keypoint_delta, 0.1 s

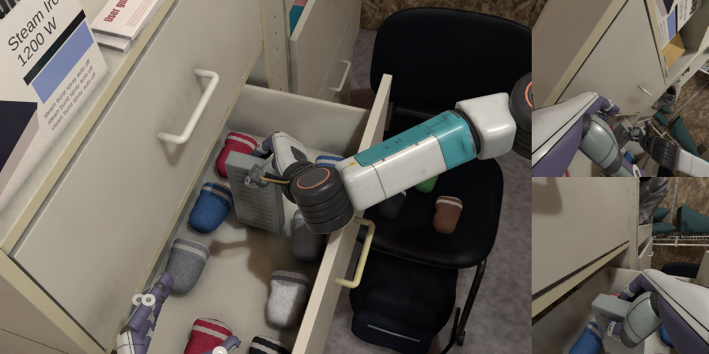R -82 786 558, -65 73 22, 24 -8 97, 25, tips 16 22 122, 21 63 123, 4 62 123, -12 59 119, -28 59 108. L -131 634 244, 68 17 71, 71 5 -70, 93, tips 15 10 122, 21 -103 119, 4 -105 123, -13 -106 119, -28 -101 98. Camera 970, -6 83 56, 100 8 0

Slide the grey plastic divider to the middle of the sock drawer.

R501496500503499514496501486t501519495i500490498m500496499r500497499l500500500 L500500500
